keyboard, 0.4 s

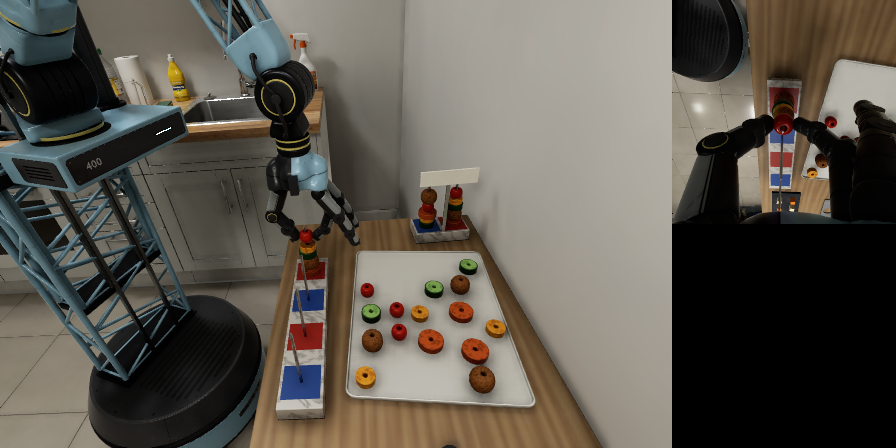R -92 407 584, -1 100 0, 100 1 -1, 23, tips 0 -25 176, 30 99 175, 0 22 178, -30 99 175. Camera 546, -4 56 83, 100 7 0

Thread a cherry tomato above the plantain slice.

> a1 f2 x15
